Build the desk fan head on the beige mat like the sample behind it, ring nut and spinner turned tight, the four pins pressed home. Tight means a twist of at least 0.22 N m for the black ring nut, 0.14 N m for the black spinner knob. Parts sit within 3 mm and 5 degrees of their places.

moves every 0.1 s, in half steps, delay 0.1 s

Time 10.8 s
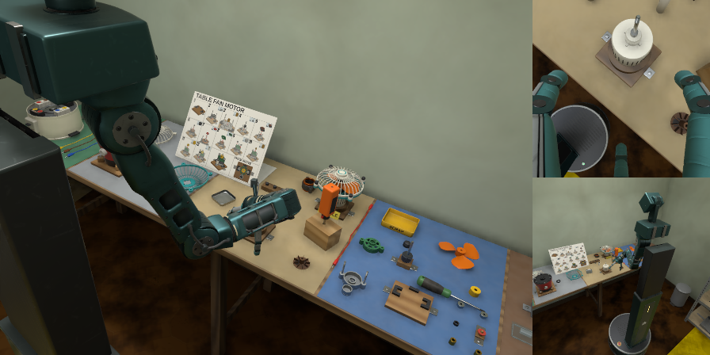C534 R505707483495590544593520470148t500416653i573542653m427542653e470657416

hold
R500498502500502498500
R499494502497504495500
R497488505494506491500
R496486507493508487500
R494480512492510483500
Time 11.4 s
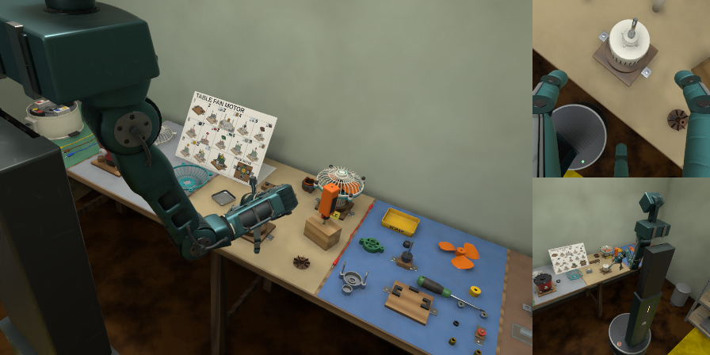C534 R505706483500591541593515466148t500416653i573542653m427542653e468657415

R495474515489514480500
R494468518492516483500
R494466518495516487500
R495470515498514490500
R497476513499512494500
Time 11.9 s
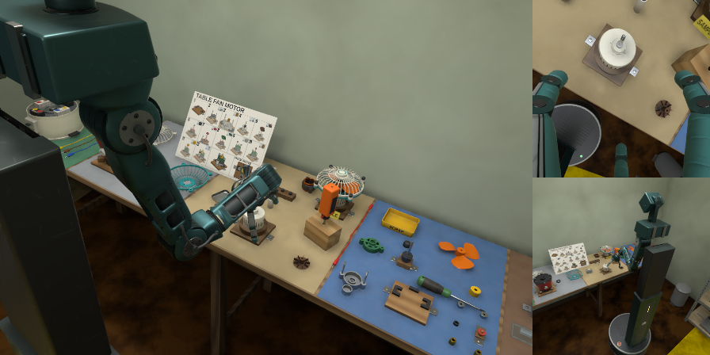C534 R504698487518592533589499454148t500416653i573542653m427542653e463659415

R497484507
hold
hold
hold
Rt500498499i502501499m498501499
Rt500491495i508505495m492505495
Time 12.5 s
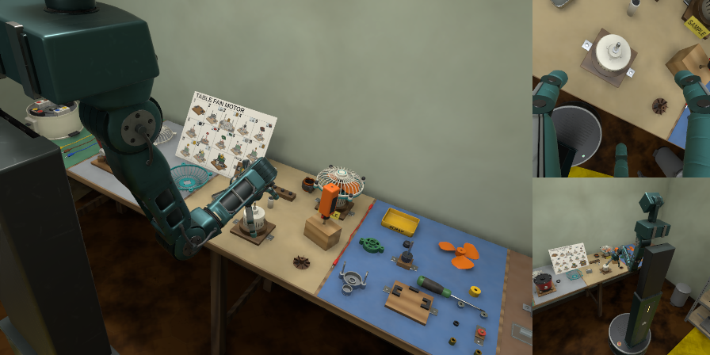C534 R504696488521592532587497451148t500416652i573542653m427542653e462659416

Rt500483489i515509490m485509490
Rt500480486i518511487m482511487
Rt500485488i515508489m485508489
hold
hold
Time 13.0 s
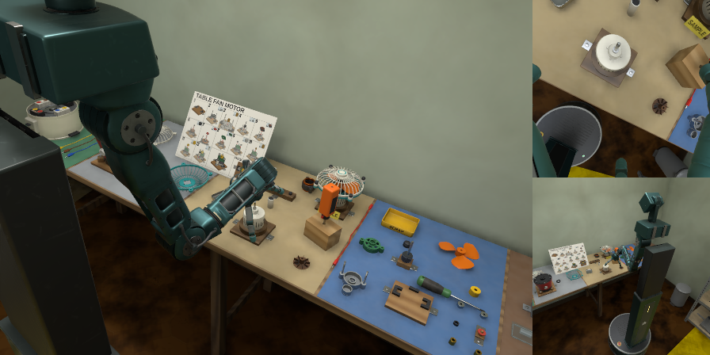C534 R504696488521592532587497451148t500393637i593553639m407553639e462659416

hold
hold
B500500504
B501500515
B503500530
R499500502 B505500545
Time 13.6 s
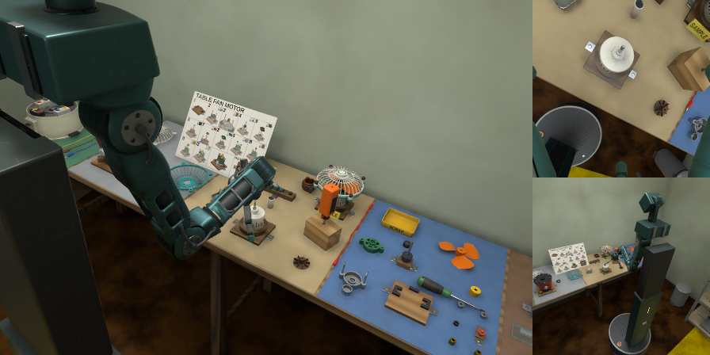C534 R501695490520592533588497453148t500391635i595555637m405555637e461659416

B506500557
B506500566
R499500502 B507500573
B507501576
B507501576
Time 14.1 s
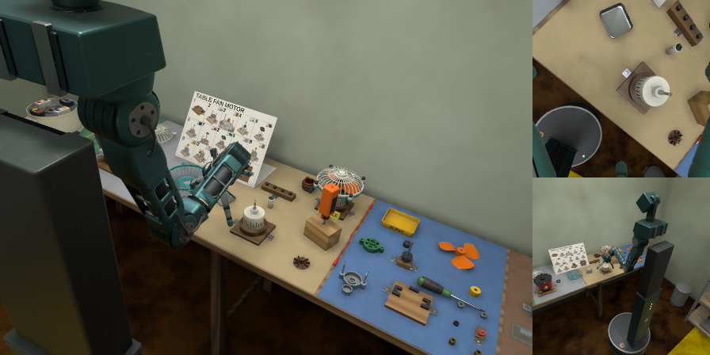C534 R477696506512592537597497474148t500391635i595555637m405555637e455659424

B507501572
B507500565
B506500556
B504500544
R501500498 B503500530
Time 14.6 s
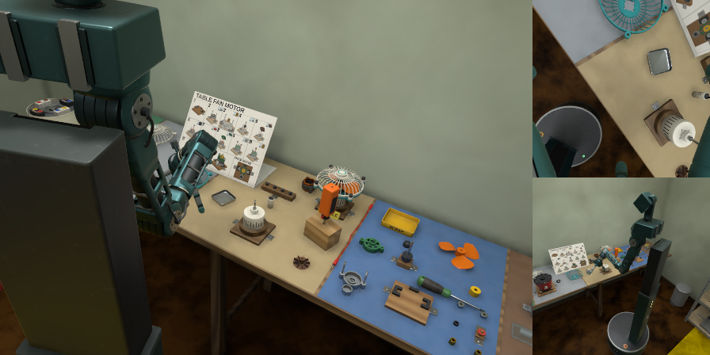C534 R448696516504592538600497497148t500391635i595555637m405555637e446659432

B501500515
R503500497 B505500504
B516500500
B532500499
B545500500
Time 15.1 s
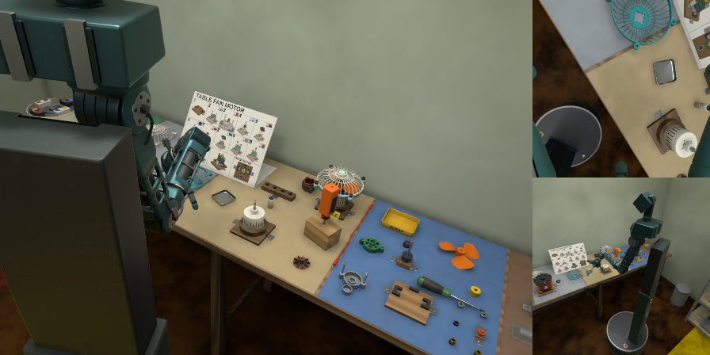C534 R444695520502592539600497502148t500391635i595555637m405555637e444659436

R501506514 B555500500
B561500501
B563500501
B560500501
B553500501
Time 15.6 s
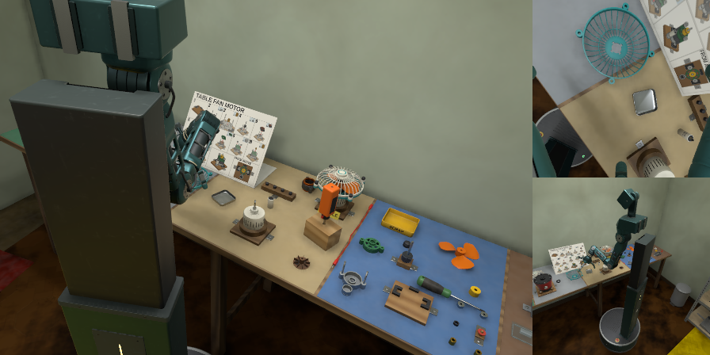C534 R448696551502592538600497502148t500391635i595555637m405555637e448659464

B542500501
B529500501
B514500500
hold
hold
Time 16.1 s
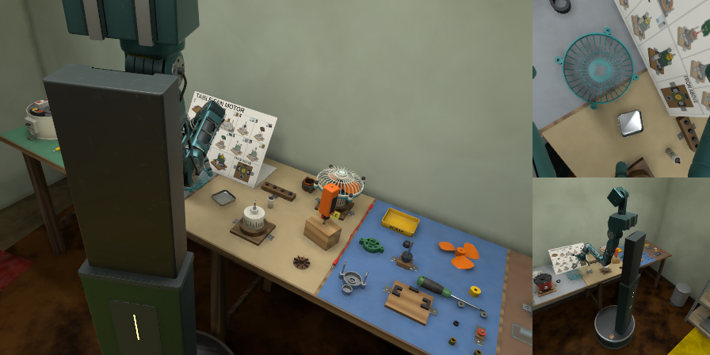C534 R450696568502592538600497502148t500391635i595555637m405555637e450659483

hold
hold
hold
hold
hold
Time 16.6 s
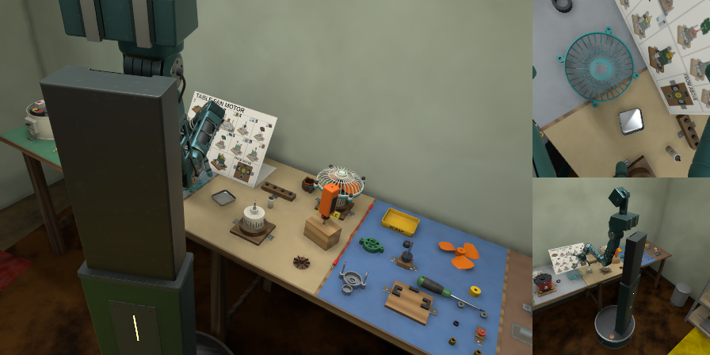C534 R450696567502592539600497502148t500391635i595555637m405555637e450659483

hold
R496508501499504502500
R490522511495510503500
R482538521496516507500
R477550526500522510500
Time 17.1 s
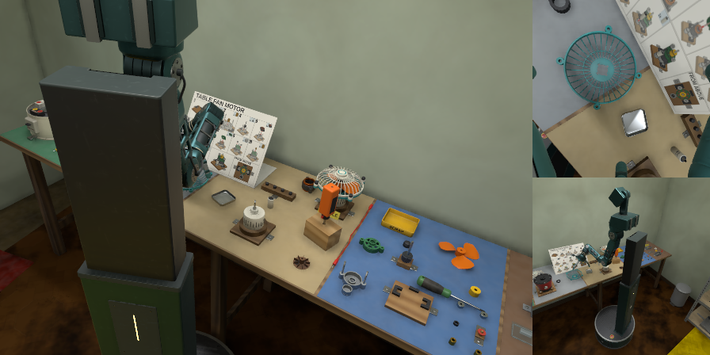C534 R448698568502593536600499497148t500391635i595555637m405555637e450659483

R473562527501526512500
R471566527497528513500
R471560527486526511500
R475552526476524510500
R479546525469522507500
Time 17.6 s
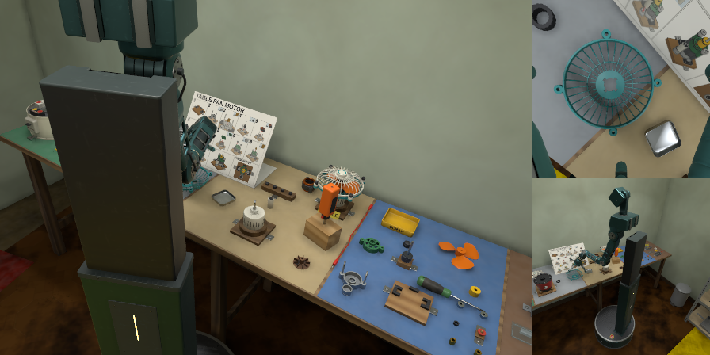C534 R441714574500596530596508474148t500391635i595555637m405555637e448658486

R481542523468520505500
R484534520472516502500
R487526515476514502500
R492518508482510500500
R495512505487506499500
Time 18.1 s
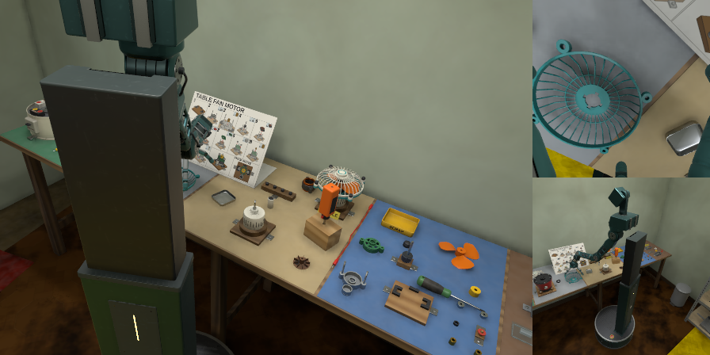C534 R437724579500600504591502458148t500391635i595555637m405555637e448649504

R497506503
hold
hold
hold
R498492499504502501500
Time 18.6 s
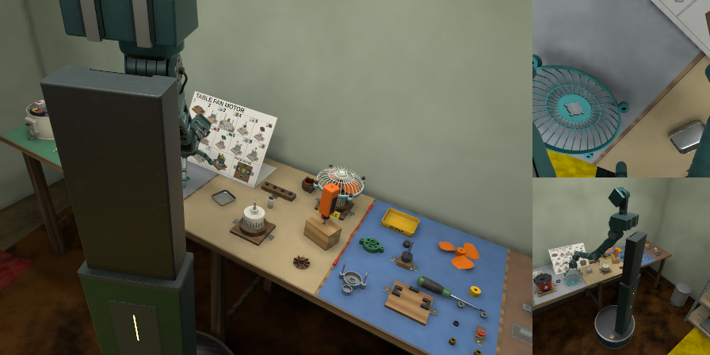C534 R436725579500600500590500456148t500391635i595555637m405555637e447646509

R493484497509502502500
R481476488513502501500
R464474480517500502500
R446484471
R433496468502498501500
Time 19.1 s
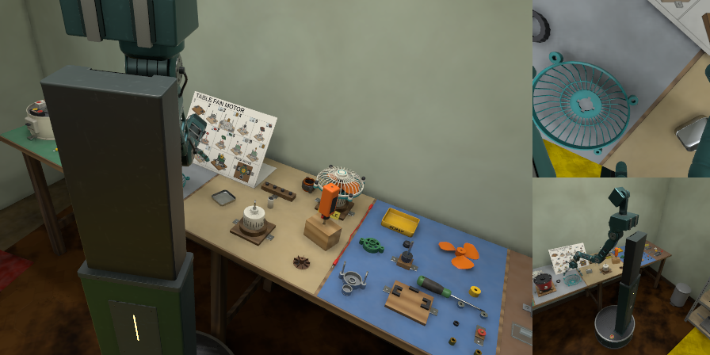C534 R431720577499599510589506455148t500391635i595555637m405555637e446652499

R439512475492496500500
R455524482485498497500
R473524492485500497500
R488520494487502499500
R498510499
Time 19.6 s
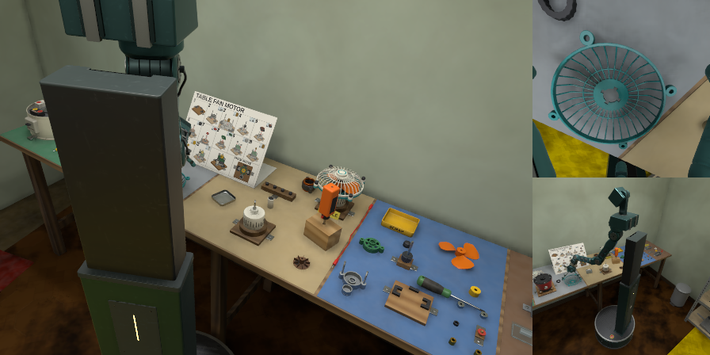C534 R419724571500600502590501456148t500391635i595555637m405555637e441653497

hold
hold
R491500496502500501500
R484500493504502501500
R479500490502502500500
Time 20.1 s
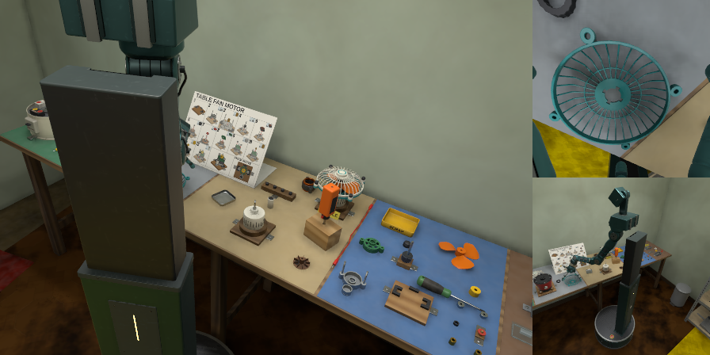C534 R418725571500600501590501456148t500391635i595555637m405555637e440652499

R482500492498502499500
R486500495
R496500499498500500500
R500500500
hold
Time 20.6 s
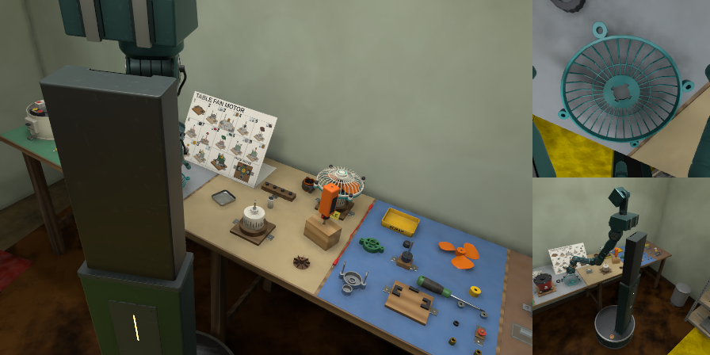C534 R415725569500600500589500455148t500391635i595555637m405555637e439653497

R500500500
R500508500
R500518500
R500524500500498500500
R500526500t500505504i497498502m503498502
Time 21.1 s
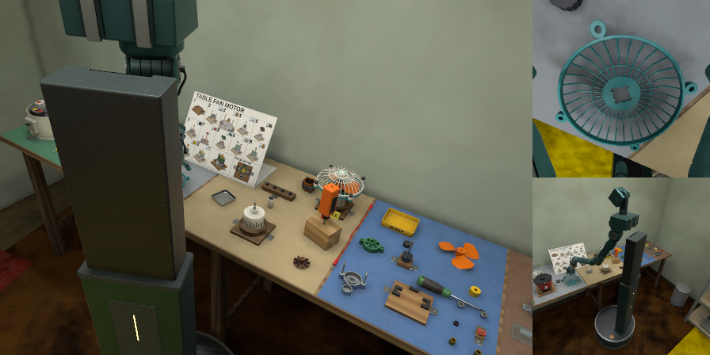C534 R415727569500600500589500455148t500391635i595555637m405555637e439653498

R502522500500498500500t500510508i492495505m508495505
R502514500t500513510i489494507m511494507
R500506500t500511508i490494507m510494507
R500502500t500509506i491495507m509495507
Rt500508505i490494507m510494507
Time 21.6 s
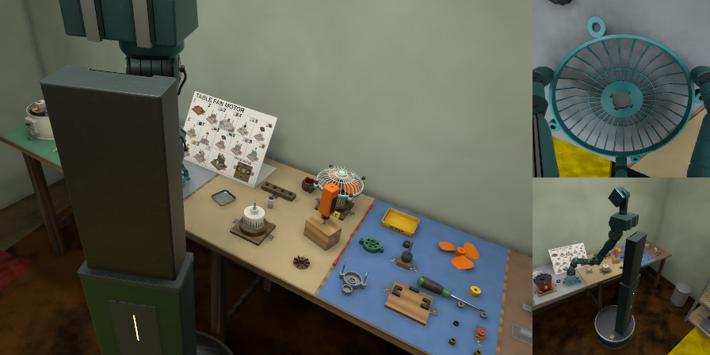C534 R415731569500600500590500456148t500405646i584548645m416549645e439652500

Rt500501499i494496503m507496503
R500500500t500507502i486492506m515492506
R500490500t500513504i478487508m522487508
R501476498502500501500t500514505i479488508m521488508
R510466491511504504500
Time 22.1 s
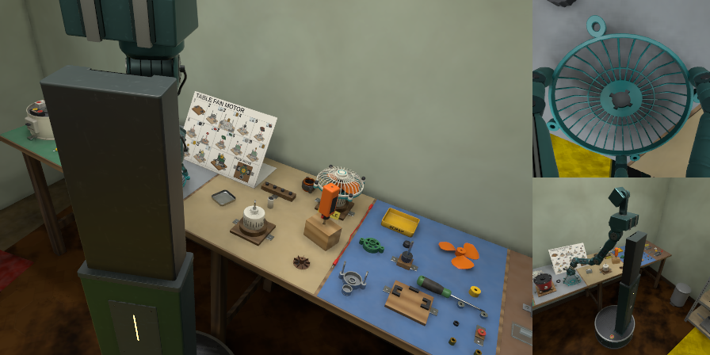C534 R415730569500600500590500456148t500406646i582547646m418547646e439652500

R521462483520510506500
R534462471524514507500
R545462463528518506500
R555464454528522508500
R560464449524526507500
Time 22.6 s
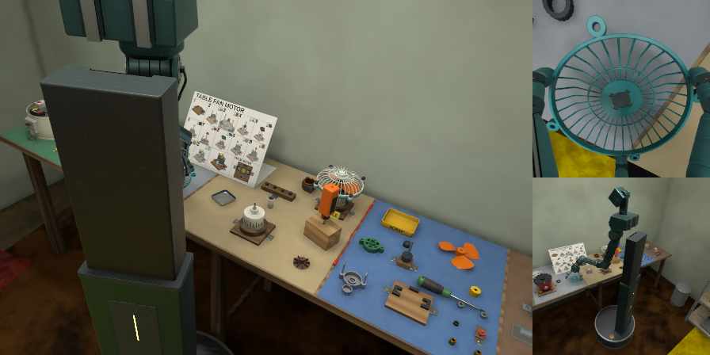C534 R423720563496598520584514447148t500406646i582547646m418547646e443660480

R569460445518530506500
R574458440509534504500
R574460440499534502500
R572464440490536502500
R571466444488536503500
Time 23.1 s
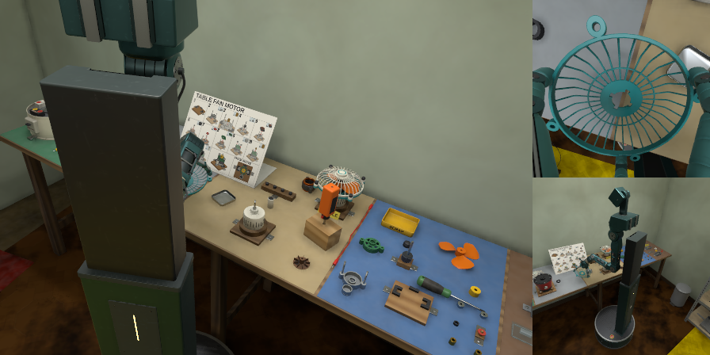C534 R441709549499595530565523428148t500406646i582547646m418547646e443662455

R570468447488536503500
R566468450488536503500
R565470452490538502500t500514505i481488507m519488507
R565472452490538502500
R564474456492538502500
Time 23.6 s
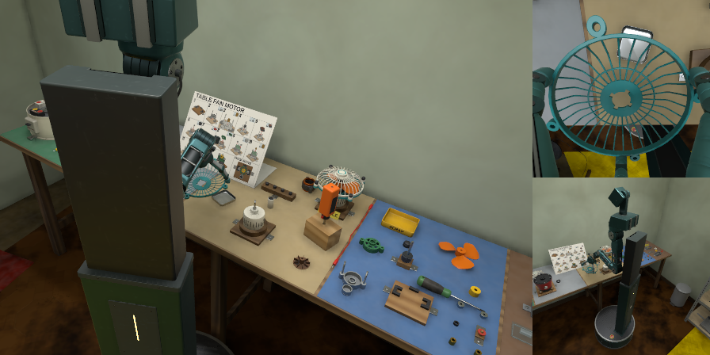C534 R459701535504598521537518409148t500407646i582547646m418547646e440662447

R563476461494536501500
R561478463497536503500
R562478465497538503500
R562478467496538501500
R565480470496538501500i481488508m519488508
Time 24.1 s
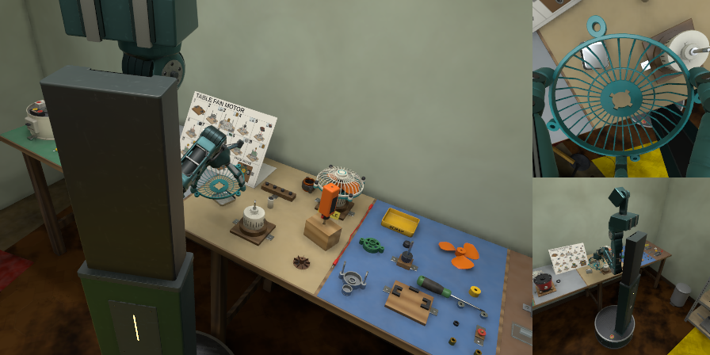C534 R475694525506599515504515401148t500407646i582547645m418547645e436661447

R565482472497536503500i482488508m519488508
R565486472495536503500i482488508m519488508
R568488474493536504500i482488508m519488508
R570492475491536506500t500514505i481488508m519488508
R571498477492536508500i482488508m519488508
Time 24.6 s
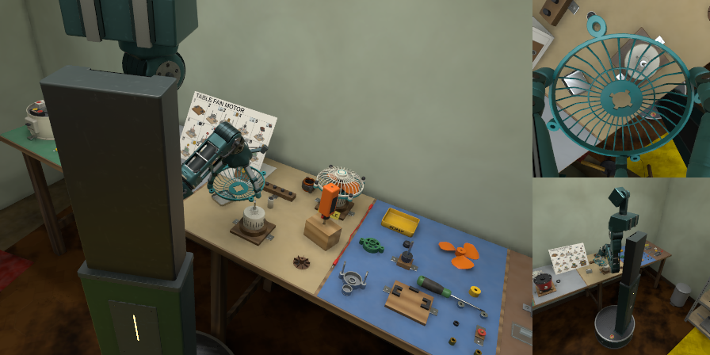C534 R492691517507599509471510405148t500407646i582547645m418547645e438662453

R565514479490534511500i482488508m519488508
R558532482488528511500i482488508m519488508
R535550490491516506500i482488508m519488508
R512560497496506501500i482488508m519488508
R498556499i482488508m519488508
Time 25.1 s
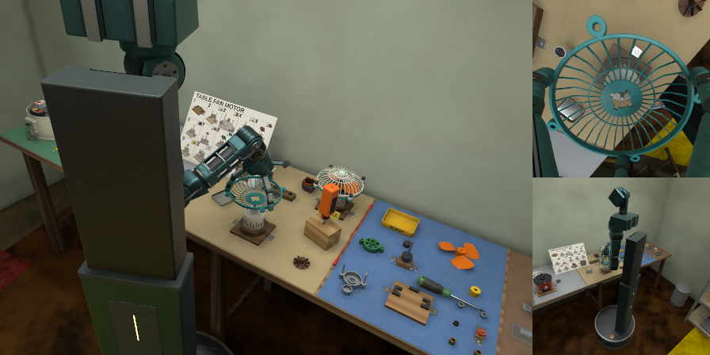C534 R506698513500600500449500414148t500407646i582547645m418547645e447662461

R498540499i482488508m518488508
R498520500i482488508m518488508
R500508500i482488508m518487508
Ri482488508m519487508
Ri482488508m519487508
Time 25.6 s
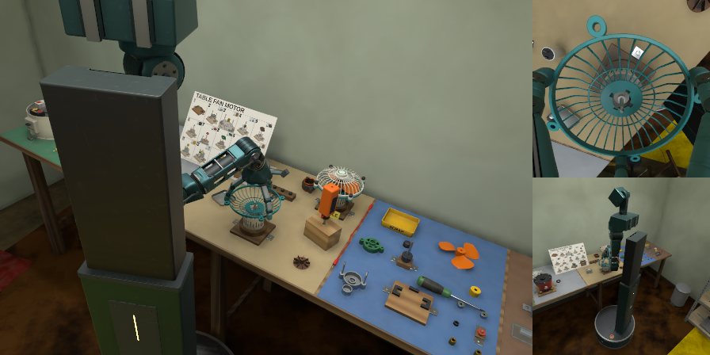C534 R505706513500600500449500414148t500407646i582547645m418547645e445662459

Ri482488508m518487508
R500502500500498500500t500515506i482488508m518487508
R500504500i482488508m518487508
R500508500500498500500i482488508m518487508
R500510500t500515505i482488508m518487508
R500512500i482487508m518487508
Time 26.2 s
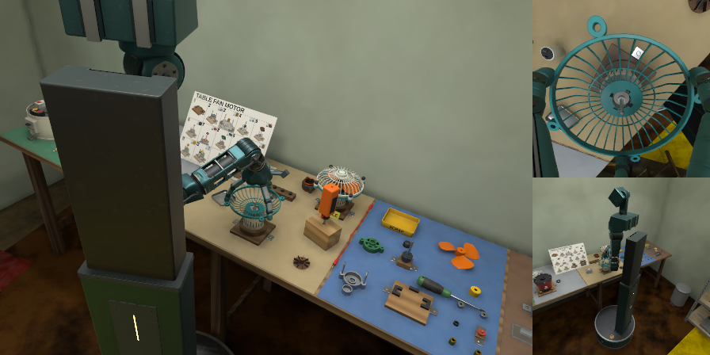C534 R505706513500600500450500413148t500407646i582547645m418547645e445662459

R500512500i482487508m518487508
R500512500i482487508m518487508
R500510500i482487508m518487508
R500510500i482487508m518487508
R500510500i482487507m518487508
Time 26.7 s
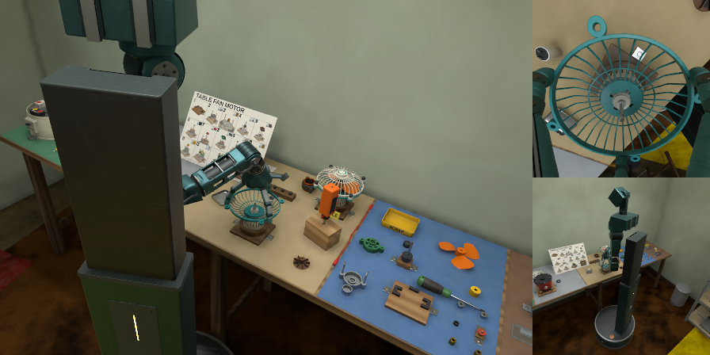C534 R505710513500600500451500413148t500407646i582547645m418547645e444662459

Ri483487507m518487508
Ri483487508m518487508
Ri483487508m518487508
Ri483487508m518487508
R500504500t500511504i487491506m514491506
Rt500504502i496497503m504497503
R500502498t500499500i501500500m499500500
Rt500499499i501501499m499500499
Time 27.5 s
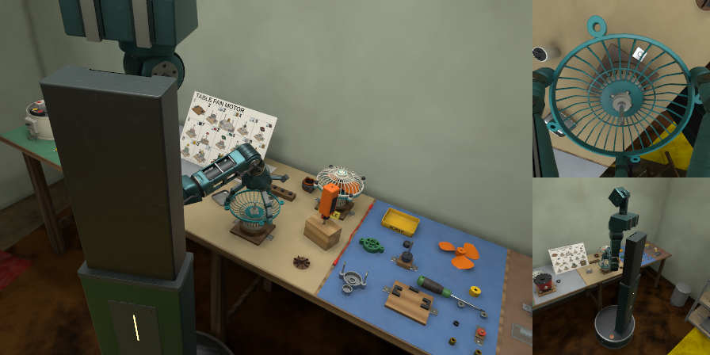C534 R505711513500600500450500413148t500406646i583548645m417548645e444662459

Rt500499499i501501499m499501499
Rt500498498i502501498m499501498
Rt500493494i505503496m495503496
Rt500488490i509505494m491505494
Rt500490492m492505495
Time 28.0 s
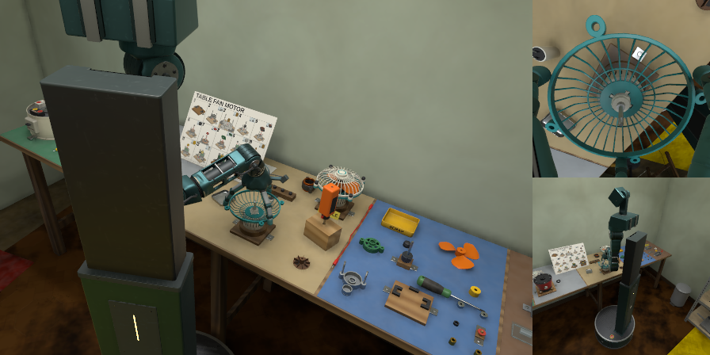C534 R505711513500600500451500413148t500400641i587550642m413550641e444662459

Rt500495496i505503497
Rm497502498
Rt500499500
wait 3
R500498502
R500496502
R500484500
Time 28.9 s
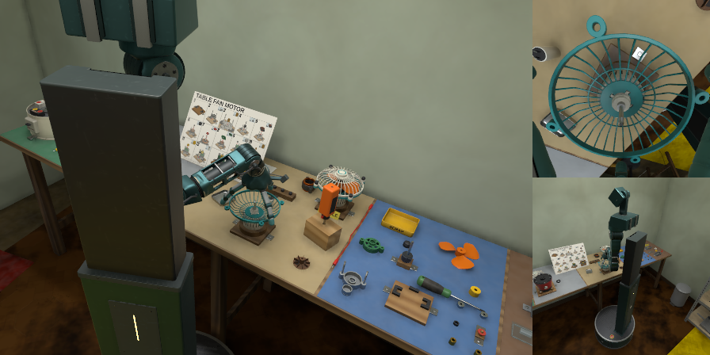C534 R505711513500600500451500413148t500391635i594554637m406554637e444662459

R498470500
R500448500
R497436503500498500500t500503503i497498502m503498502
R475440516507490494500t500509507i492495505m508495505
R450456532512480489500t500512510i489494508m511494508
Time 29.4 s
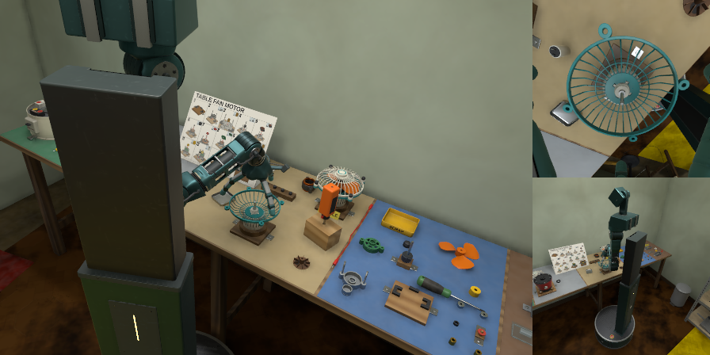C534 R505699513501600501452501413148t500393637i593553639m407553639e445662460

R432474543515472486500t500511509i490494508m510494508
R427484550516468488500t500510507i490494507m510494507
R424490555516466490500t500510506i488493508m511493508
R425490557514466491500t500510506i489494506m511494506
R422492561513464493500t500508504i491495504m510494504
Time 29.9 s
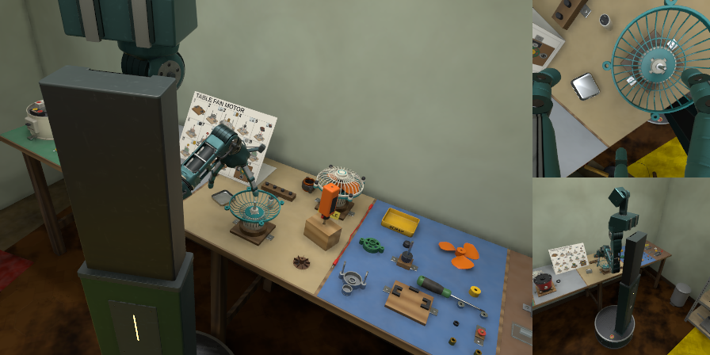C534 R487693526510598515477517404148t500411650i576544650m424544650e439662453

R421494568511464495500t500507501i491495501m510494501
R418496570510464498500t500507500i489494500m511494500
R418494572510464498500t500506500i490494500m510494500
R419494574510466500500t500507500i490494500m510494500
R421496576510470500500t500509500i490494500m510494500
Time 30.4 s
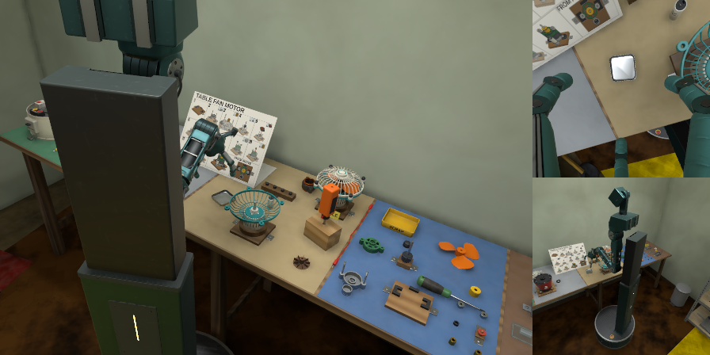C534 R466691544508596527510526404127t500423653i560535653m440534653e441662452

R423496575512472499500t500509500i490494500m510494500
R421496576514472499500t500509500i490494500m510494500
R421498576513474501500t500509500i490494500m510494500
R421498576509476502500t500509500i490494500m510494500
R421498576506478501500t500509500i490494500m510494500
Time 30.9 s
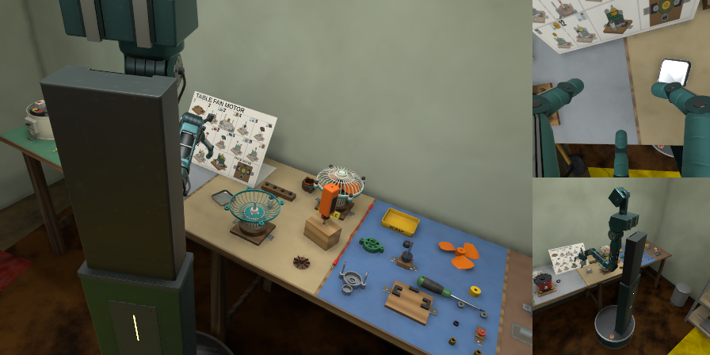C534 R445691564501593537533535412093t500438653i545526653m456525653e444662462

R419498574506480501500t500510500i490494500m509495500
R418498572506482501500t500510500i495497500m505497500
R418496572504482501500t500510500i496498500m504498500
R416496571499482502500t500512500
R415498569492482500500t500502499i495497499m505497499
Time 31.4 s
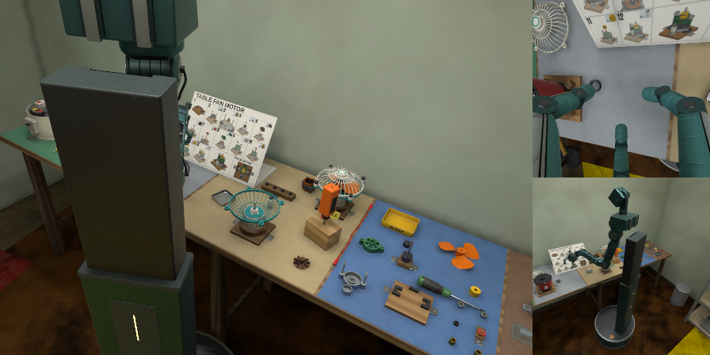C534 R423690583494591540548538421067t500454653i534520653m466520653e442660480

R415498569483484498500t500506498i489494497m511494497
R417496567479486497500t500501500i499500500m500500499
R423496557478488495500t500508499i495497498m505497498
R435498546478490495500t500502501i506503502m494503502
R452498532482492494500i505503501
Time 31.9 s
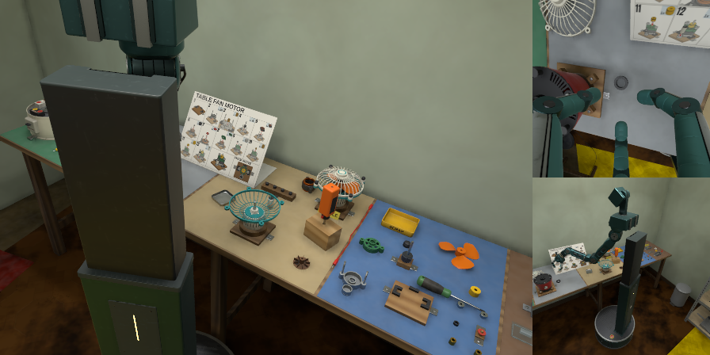C534 R402690599493597524559523423051t500462652i528516651m472516651e433647506

R468498522489494496500
R486500509m498501500
hold
R500500498500500500500
hold
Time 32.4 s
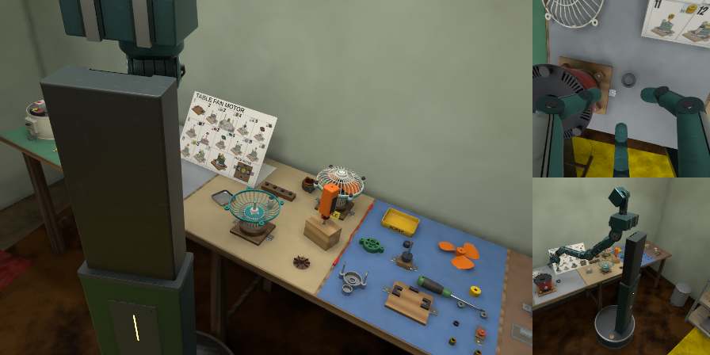C534 R396690603494598517562516423060t500462653i533519652m467519652e428638516

R500500500
hold
R502506500e500508500
R502518500e500520500
R500534500e500534500
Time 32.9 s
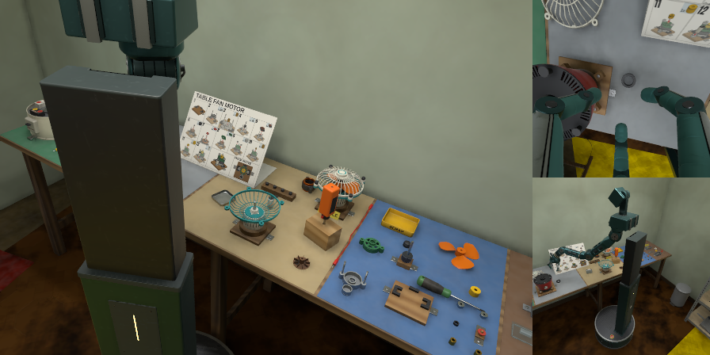C534 R396691603494598516562516423060t500462653i533519652m467519652e428638516

R500544500e500542500
R500554500e500544500
R500554500e500542500
R500544500e500542500
R500538500e500542500
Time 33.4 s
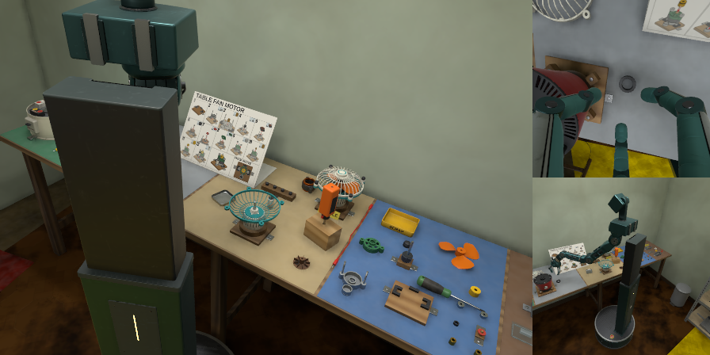C534 R396703603494599516562516423060t500462653i533519652m467519652e428648516

R500540500e500542500
R500542500e500542500
R500542500e500542500
R500540500e500542500
R500542500e500542500
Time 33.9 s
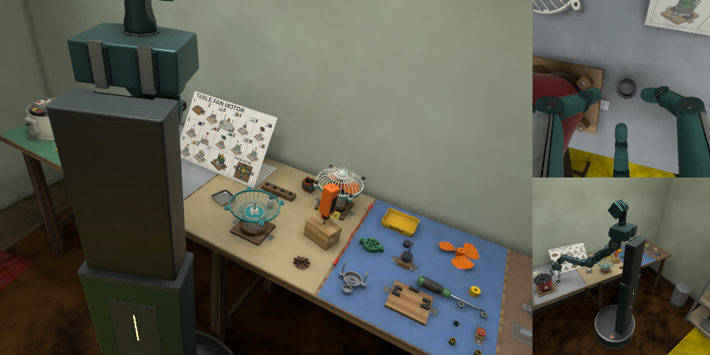C534 R396714603494598516562516423060t500462653i533519652m467519652e428659516

R500542500e500542500
R500540500e500542500
R500540500e500542500
R500534500e500542500
R500524500e500536500
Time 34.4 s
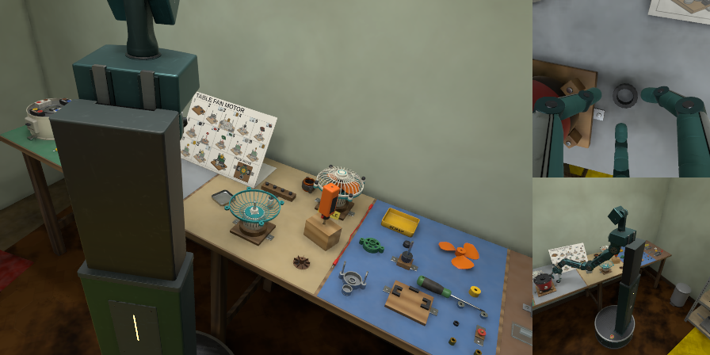C534 R396725603494598516562516423060t500462653i533519652m467519652e428670516

hold
hold
hold
hold
R500502500
R500506500496500499500
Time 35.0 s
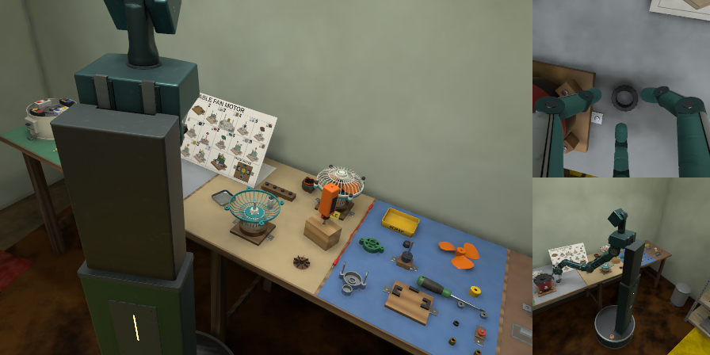C534 R396727603494598517562516423060t500462653i533519652m467519652e428675516

R500512500491500498500
R500520502489500496500
R500526502486500495500
R501526504485500495500
R500522502486500495500t500503500i498499500m502499500
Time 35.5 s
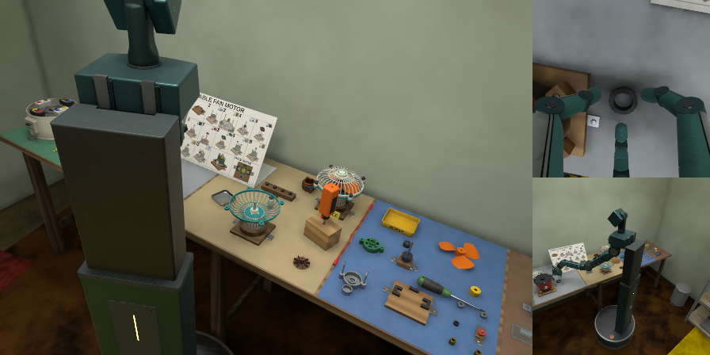C534 R396731603497600509562509422060t500462653i533519652m467519652e427670521

R502516500489500496500t500509500i493496500m507496500
R500510500493500497500t500512500i490494500m510494500
R500504500t500511500i490494500m510494500
R500502500t500503499i497498499m503498499
Rt500506498i492495497m508495497
